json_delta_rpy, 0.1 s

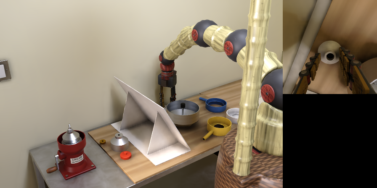R 831 -53 831, -1 0 -100, -81 -59 0, 46. Camera -569 737 1656, 82 -37 -43, -43 -90 -3

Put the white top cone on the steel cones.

{"arm": {"grip": 0.05}}
